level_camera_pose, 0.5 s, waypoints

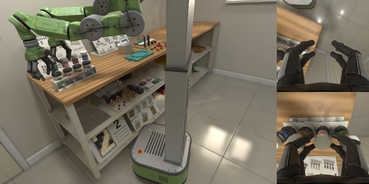R -508 315 964, 2 100 0, -66 2 -75, 42, tips 19 -29 146, 18 29 146, -18 29 146, -18 -30 146. L -508 315 735, 0 100 0, -37 0 -93, 45, tips 19 30 146, 18 -30 147, -18 -30 146, -18 31 146. Base. Camera 1333, -5 53 85, 100 9 0
R373579491502600500434502425042t500500500i500500500m500500500r500500500 L373579434500600500463500407045t500500500i500500500m500500500r500500500 B500500500

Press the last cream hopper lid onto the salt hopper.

R377570495502600500435502424045t499499501i500502501m500502501r500499501
